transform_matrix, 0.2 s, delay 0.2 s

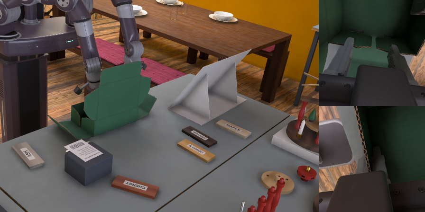R 416 57 18, 1 25 -97, 100 -1 1, 7. L 500 130 81, 0 -5 -100, -100 3 0, 62. Base. Camera 1610 -957 845, -58 68 -45, 72 69 12
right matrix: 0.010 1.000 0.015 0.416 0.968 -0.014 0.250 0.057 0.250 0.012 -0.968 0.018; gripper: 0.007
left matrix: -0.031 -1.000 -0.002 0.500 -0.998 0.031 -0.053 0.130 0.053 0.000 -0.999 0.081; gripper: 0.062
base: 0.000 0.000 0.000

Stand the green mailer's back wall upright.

right matrix: 0.012 1.000 0.006 0.416 0.968 -0.014 0.249 0.057 0.249 0.003 -0.969 0.014; gripper: 0.026
left matrix: -0.030 -1.000 -0.007 0.499 -0.998 0.030 -0.057 0.129 0.057 0.006 -0.998 0.073; gripper: 0.058
